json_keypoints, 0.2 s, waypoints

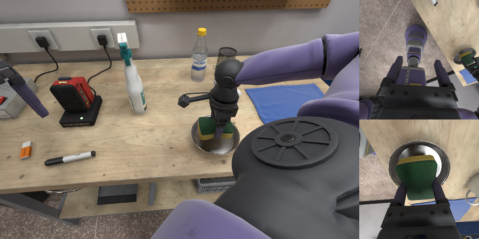R 197 -361 78, 0 0 -100, 70 -71 0, 50. L 327 -18 301, 0 0 -100, 0 -100 0, 68. Camera 82 -62 459, 42 -50 -76, -76 -65 0
{"right": {"points": [196.2, -360.4, 197.6, 171.9, -335.8, 77.5, 221.3, -385.6, 77.7]}, "left": {"points": [327.3, -17.9, 421.3, 327.1, -61.6, 301.2, 327.0, 26.4, 301.5]}}

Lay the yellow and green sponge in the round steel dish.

{"right": {"points": [195.8, -360.3, 177.1, 171.6, -336.0, 57.0, 220.5, -385.2, 57.2]}, "left": {"points": [327.7, -18.1, 421.2, 327.5, -61.7, 301.1, 327.3, 26.3, 301.4]}}
